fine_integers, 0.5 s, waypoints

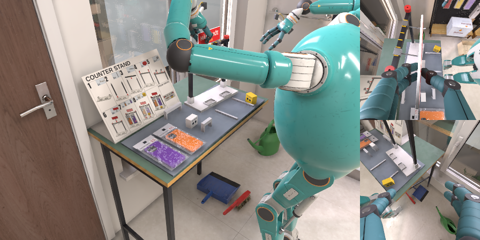R 385 -339 244, 48 47 -74, 70 -71 1, 100, tips 0 -59 146, 12 58 147, -12 58 147. L 467 95 358, 1 -56 -83, -100 1 -1, 0, tips 0 9 145, 12 -8 146, -12 -7 146. Base. Camera -206 1001 713, 56 -61 -55, -75 -66 -3
38461,-33851,24390,-25024,-10341,-9607,10030,0,-5910,14574,1152,5842,14686,-1152,5819,14709,46739,9515,35784,18732,-18948,5920,0,0,868,14471,1152,-753,14604,-1151,-674,14626,0,0,0

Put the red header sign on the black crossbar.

38502,-33853,24405,-25009,-10335,-9613,9996,0,-5856,14585,1152,5829,14680,-1152,5855,14703,52659,530,38983,17899,-19588,6054,0,0,-442,13836,1151,248,14149,-1151,469,14133,13,-44,1
